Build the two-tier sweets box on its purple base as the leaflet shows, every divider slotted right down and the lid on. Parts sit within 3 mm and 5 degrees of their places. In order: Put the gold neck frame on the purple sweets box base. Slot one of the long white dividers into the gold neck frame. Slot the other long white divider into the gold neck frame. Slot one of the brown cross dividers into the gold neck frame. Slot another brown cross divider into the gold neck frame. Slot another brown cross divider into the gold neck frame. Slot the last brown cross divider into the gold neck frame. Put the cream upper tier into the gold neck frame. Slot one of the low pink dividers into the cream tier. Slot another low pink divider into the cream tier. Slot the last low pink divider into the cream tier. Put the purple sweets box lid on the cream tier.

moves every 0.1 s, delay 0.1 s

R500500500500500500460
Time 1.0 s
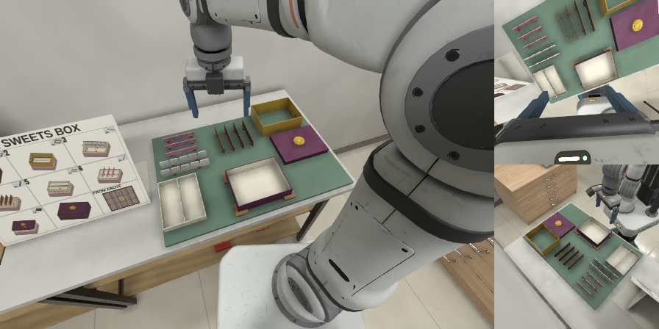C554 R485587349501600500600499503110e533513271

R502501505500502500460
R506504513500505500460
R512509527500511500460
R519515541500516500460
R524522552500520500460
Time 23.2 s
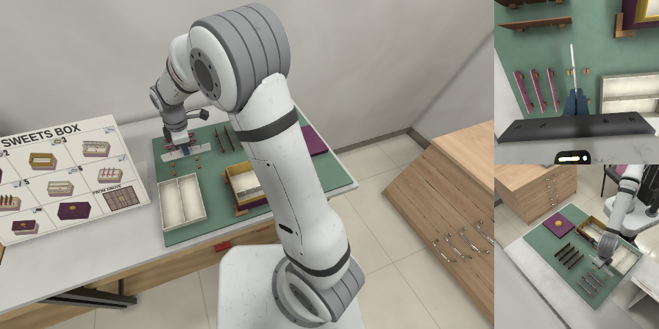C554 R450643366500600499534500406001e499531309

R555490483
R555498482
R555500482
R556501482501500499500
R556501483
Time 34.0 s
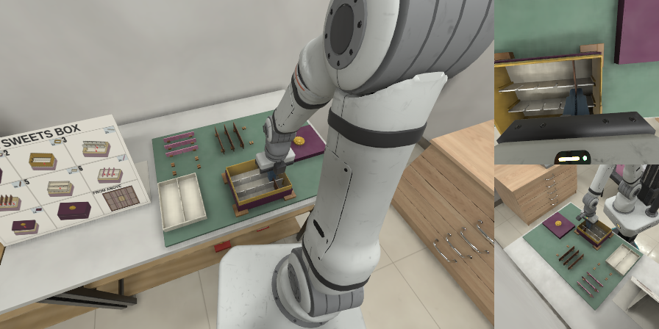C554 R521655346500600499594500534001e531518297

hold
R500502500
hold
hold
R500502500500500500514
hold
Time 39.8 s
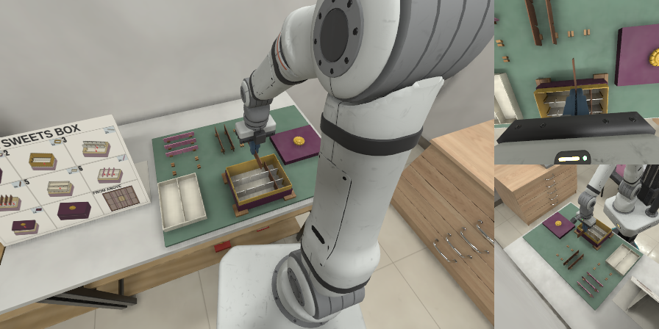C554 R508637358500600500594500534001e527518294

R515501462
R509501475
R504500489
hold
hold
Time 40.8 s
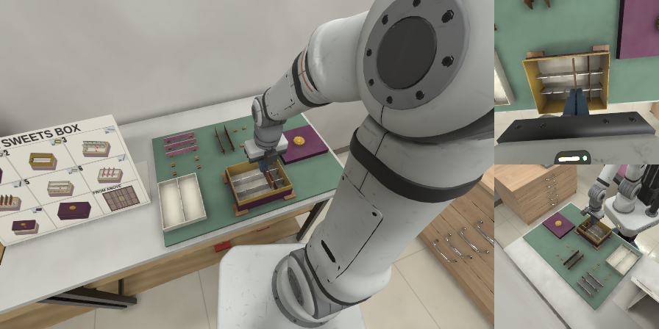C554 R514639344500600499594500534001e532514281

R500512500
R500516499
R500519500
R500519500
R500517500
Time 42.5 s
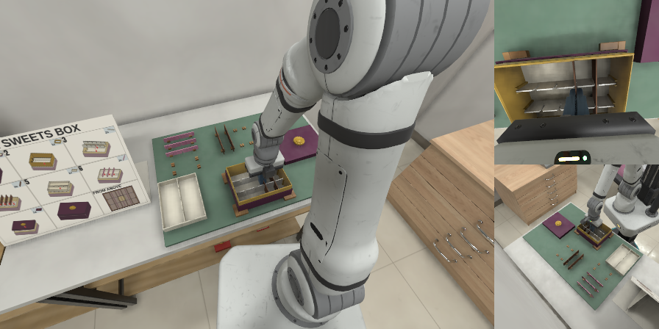C554 R513656344500600499594500534001e527518297

hold
hold
hold
hold
hold
R501491500
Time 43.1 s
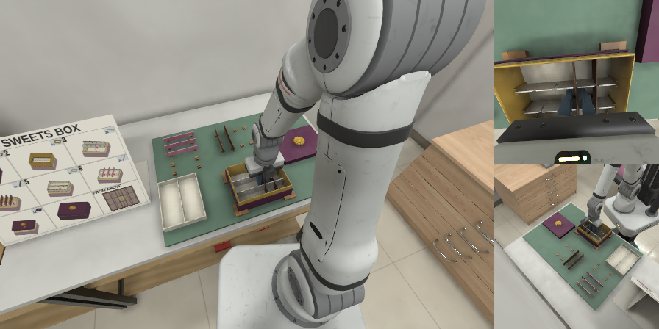C554 R513656343500600499594500534015e527519297

R500480501
R495469507
R489464517
R481472532
R474485545
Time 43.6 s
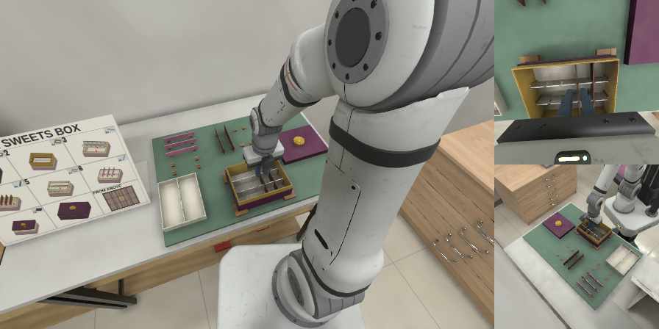C554 R510643349500600499594500534015e528516290

R469496552
R467500554
R468503554
R468506554501500501500
R469509553
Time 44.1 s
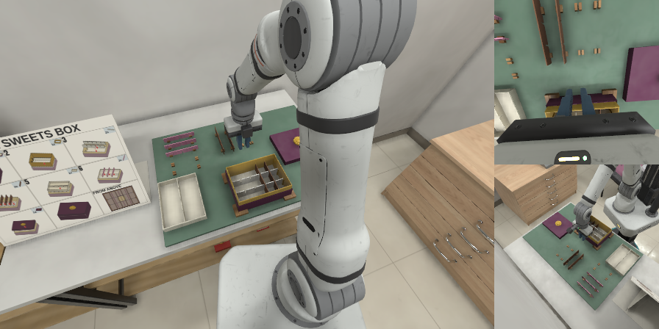C554 R494642376501600499594500534015e519526312

R471510549
R477509537
R486506523
R494502510
R498501503
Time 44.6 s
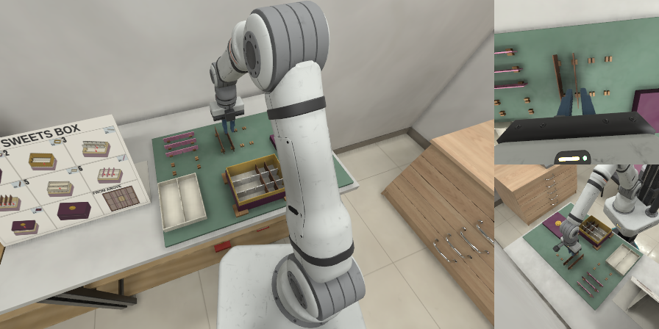C554 R483646396500600499594500534015e512536325

R500500501
hold
hold
hold
R500505500
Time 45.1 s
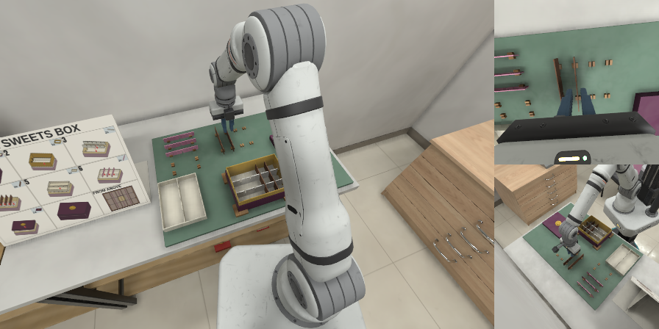C554 R482646396500600499594500534015e512536325

R500512500500501500500
R500517500
R500519499
R500517499
R500514500
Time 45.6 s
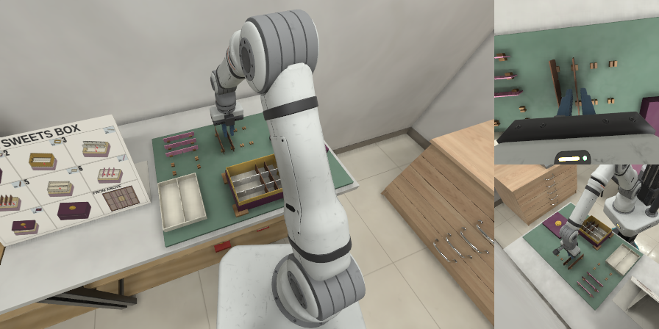C554 R482654396500600499594500533015e511539328

R501509500
R501505500
hold
hold
R500499500500500499485
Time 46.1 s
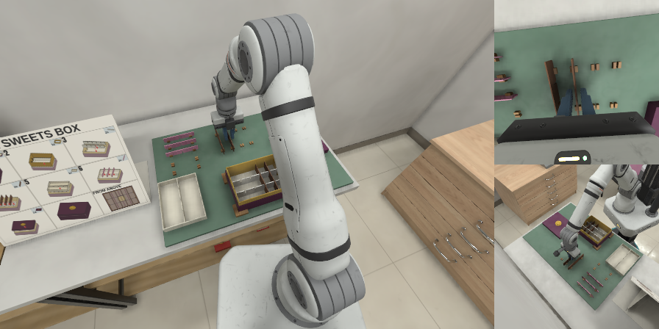C554 R483657396500600499594500533015e510540329

hold
R499500500500500500500
hold
hold
hold
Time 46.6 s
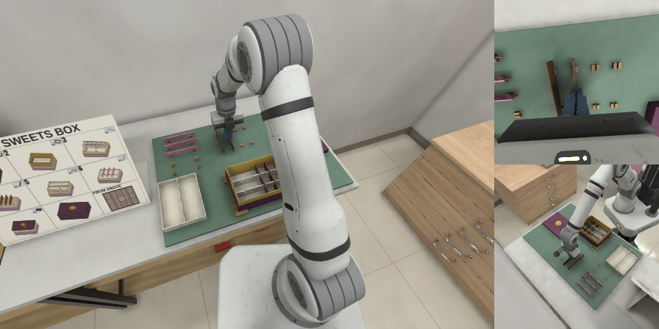C554 R482657396500600499594500533001e510540329

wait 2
R501494499
R501487498
R504476490
R509468479
R515464464
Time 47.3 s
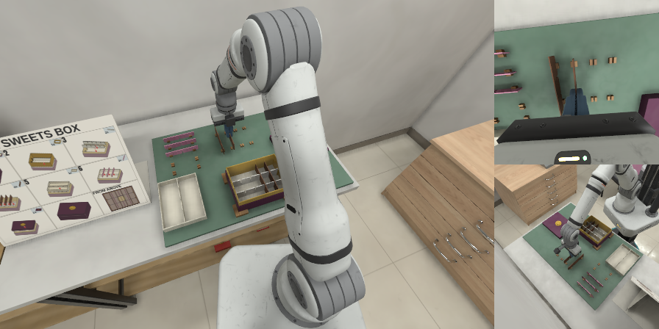C554 R484648392500600500594500533001e513534322

R520467452
R522477446
R523487444500500500500
R523495444
R524498444
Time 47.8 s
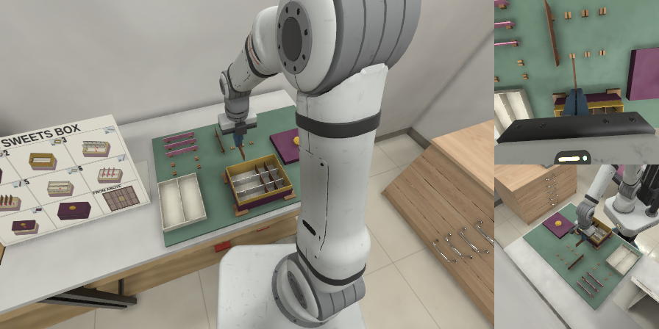C554 R496637364500600501594500533001e523519298

R523500445
R521501450
R516501462
R510500476
R504500489
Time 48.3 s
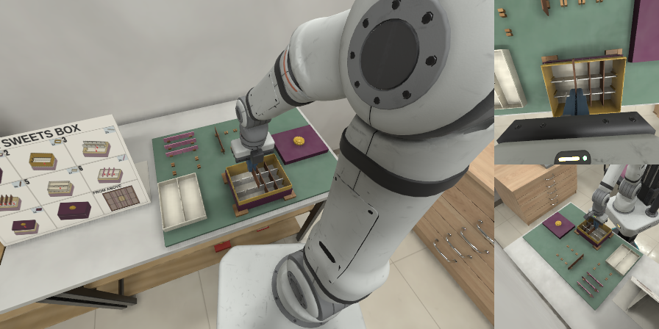C554 R505637342500600500594500533001e530514280

R501500496
hold
hold
R501503500
R501507500499499500500
R501510500
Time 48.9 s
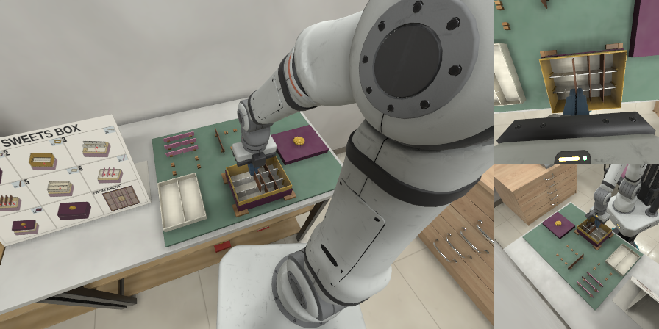C554 R506638341500600500594500533001e530514280

R500512500
R500516500
R500519500
R500519500
R500517500
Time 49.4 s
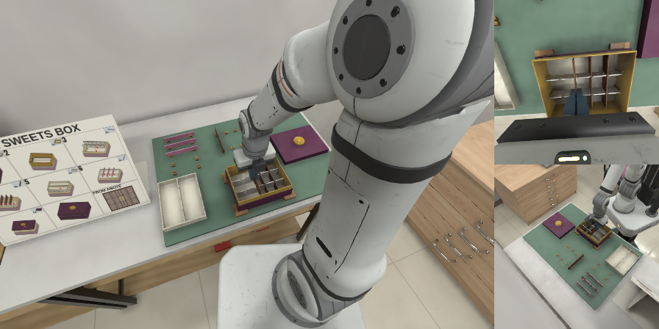C554 R506647341500600499594500534001e527516287

R500515500
R500514500
R500513500
R500512500
R501509500
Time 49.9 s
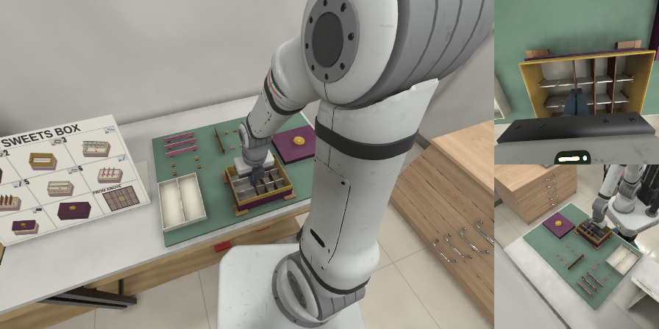C554 R506654341500600499594500534001e524518295

R500505500
hold
R500502500
hold
hold
R500502500500500500514
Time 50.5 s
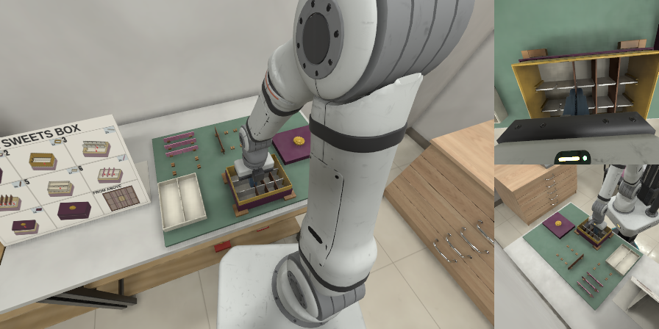C554 R506656341500600499594500534001e524518296

hold
hold
hold
hold
hold
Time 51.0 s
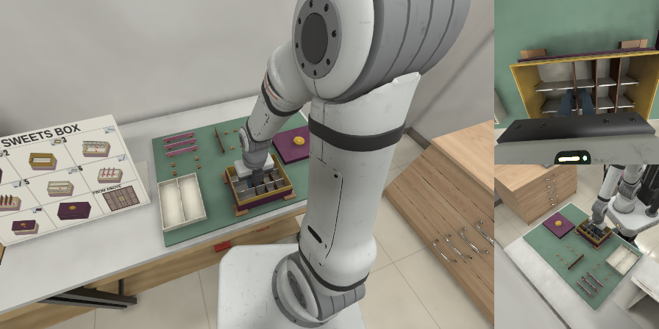C554 R506656341500600499594500534015e524519296

hold
hold
R500491499
R499481501
R495469508
R489464517
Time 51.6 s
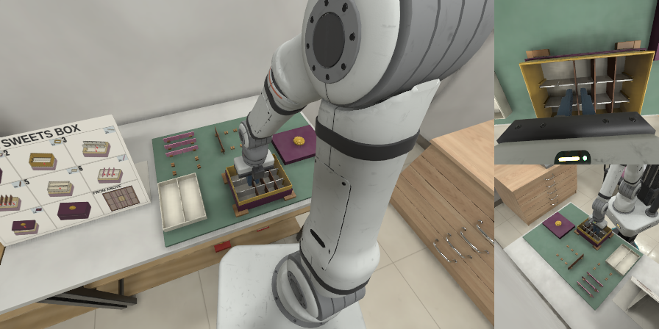C554 R505649342500600499594500534015e526517290

R480472532
R472485544
R467495552
R466499553
R467503553
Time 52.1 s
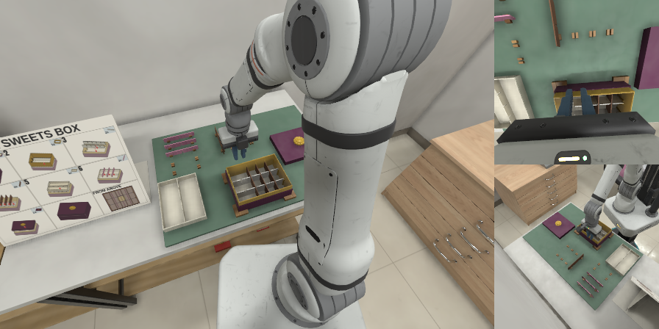C554 R491641365501600499594500534015e520521301

R467506553
R467509552
R469510548502500501500
R477509536
R486507523
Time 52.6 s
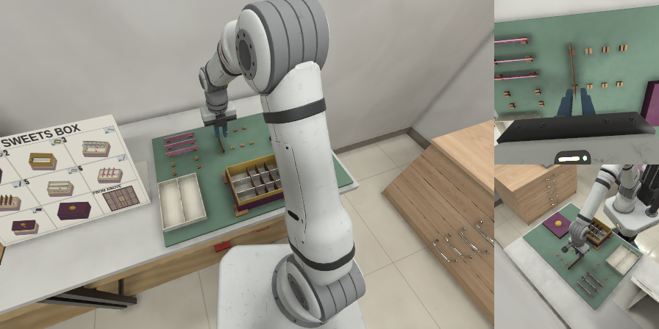C554 R476645388500600500594500534015e510532318

R494503511
hold
hold
hold
R500506500500501500500
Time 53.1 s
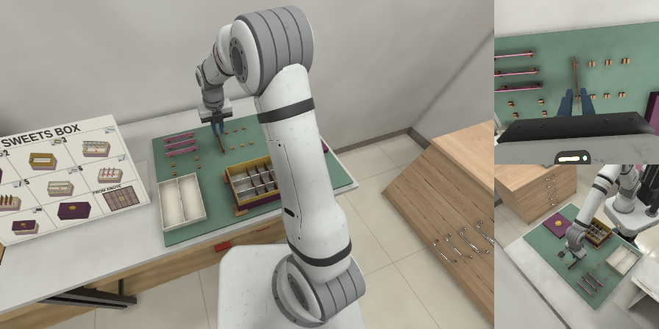C554 R473646393500600500594500534015e508536323

R500512500499501499500
R500517500
R500518500
R500517500
R500514500
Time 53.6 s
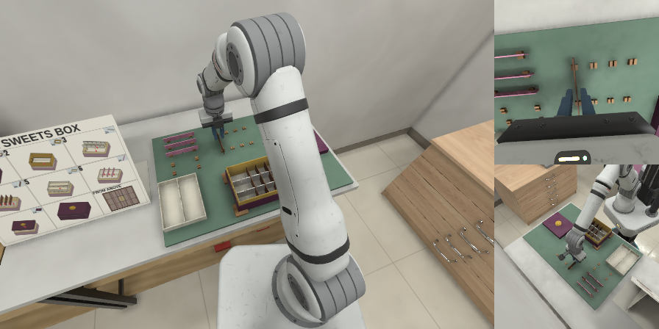C554 R473654393501600499594500533015e506540327

R500509500
R500504500
hold
hold
R500500499500500500485
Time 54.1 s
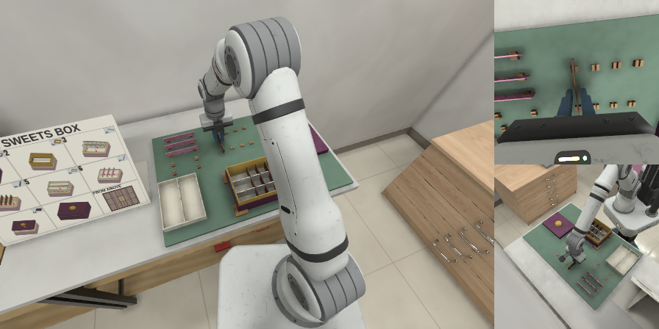C554 R473657393501600499594500533015e505541327

hold
hold
hold
hold
hold
R500494500
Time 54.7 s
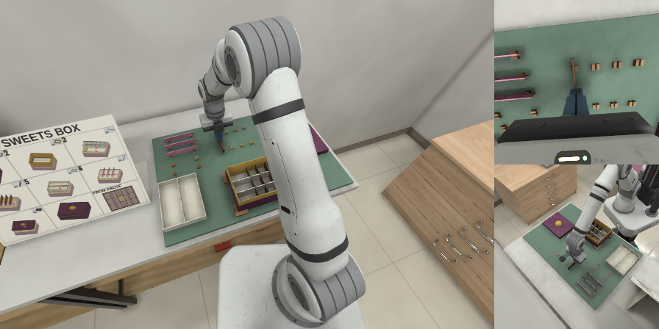C554 R473657393501600499594500533001e505541327

R501486498
R505476490
R509468479
R516465464
R521467452
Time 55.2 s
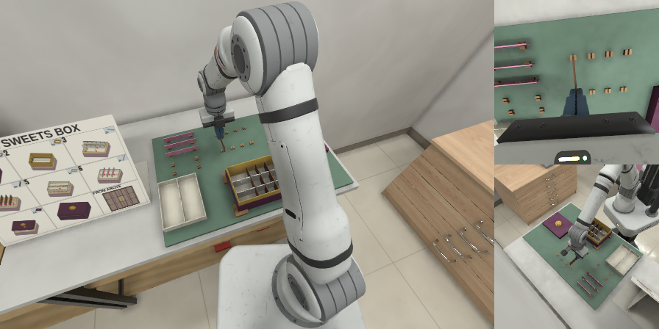C554 R477644384501600500594500533001e511531317

R524476446
R525487444
R525495444
R525499444
R524500446500500500500
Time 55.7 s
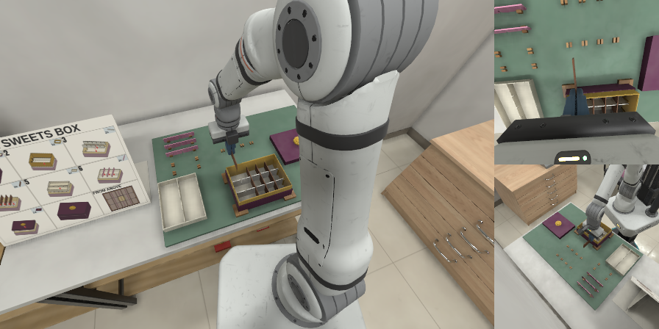C554 R490637355500600500594500533001e522518292

R522501451
R517501463
R511500476
R505500489
R501500496
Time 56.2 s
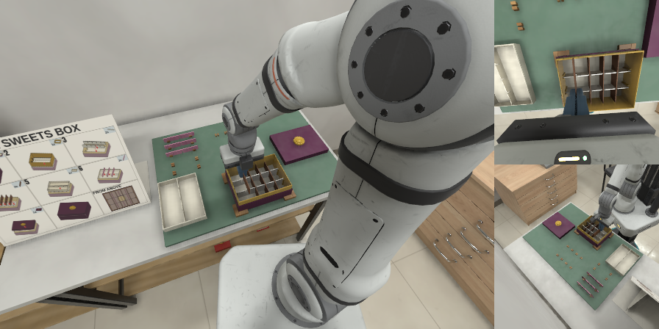C554 R498637338500600500594500533001e529514279

hold
hold
R500503500499499500500
R500507500
R500510500
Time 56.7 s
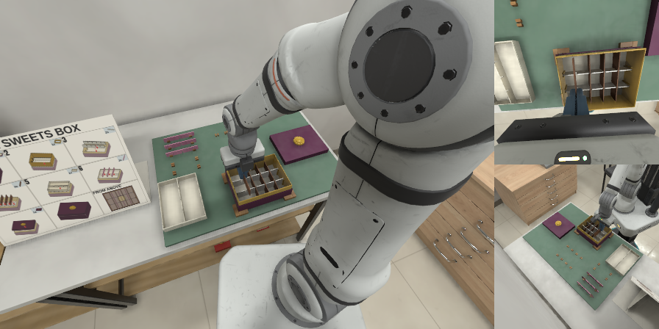C554 R497639338500600499594500534001e528514280

R500512500
R500516500
R500519500
R500519500
R500517500
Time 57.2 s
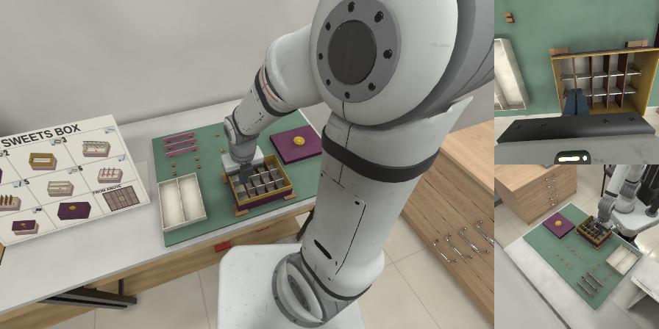C554 R497647338500600499594500534001e525516287

R500515500
R501514500
R501513500
R500512499
R500509499
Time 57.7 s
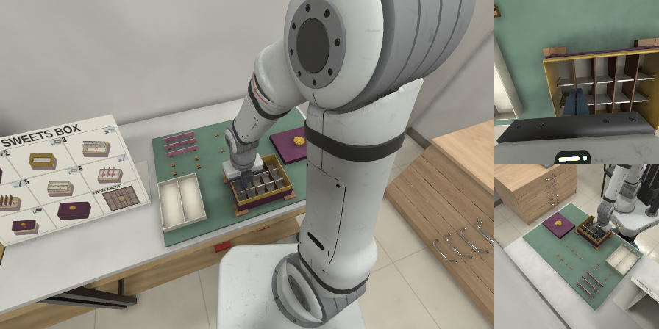C554 R498655337500600499594500534001e521518293

R500505500
hold
hold
R500502500500500500514
hold
hold
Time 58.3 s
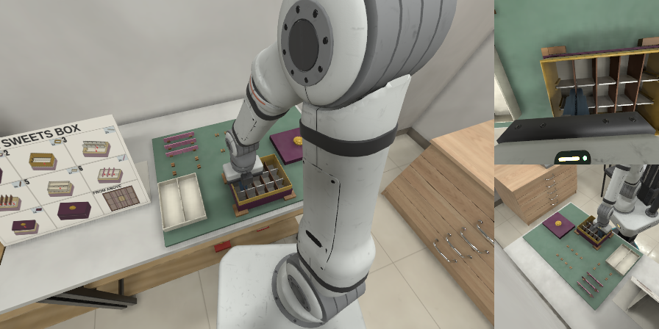C554 R497656338500600499594500534003e521519295

hold
R500499500
hold
hold
hold
R500491500
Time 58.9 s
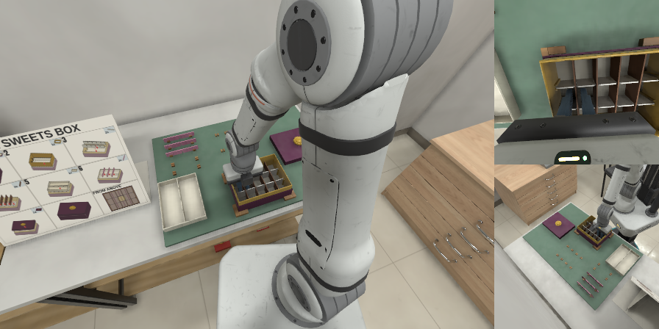C554 R498656337500600499594500534015e521519295

R500480500
R497467499
R492461498
R478468495
R463481492
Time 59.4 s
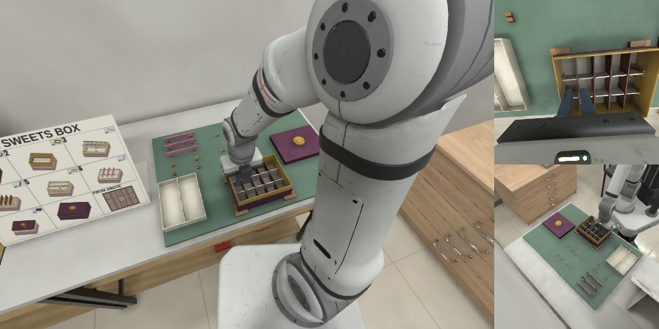C554 R495642337500600500594500534015e526515282

R450493490
R444500488
R442507488
R442512488
R443515488500501501500
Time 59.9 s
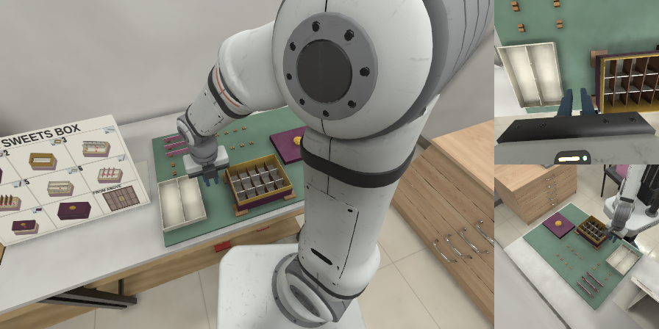C554 R471640332501600500594499534015e517517285

R447516488
R460514491
R474510495
R487505498
hold
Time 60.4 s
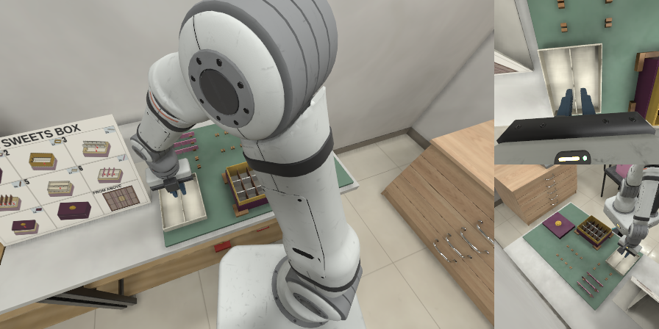C554 R447647327501600500594499533015e501523290

hold
hold
R501506500
R501512500
R501518500
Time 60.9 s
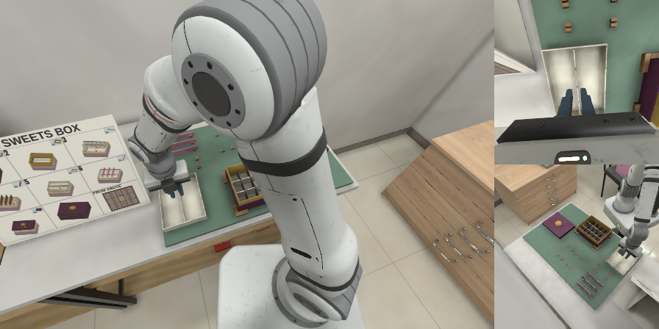C554 R447649327500600500594500533015e499524291

R501521500
R501519500
R500515500
R500509500
R500505500
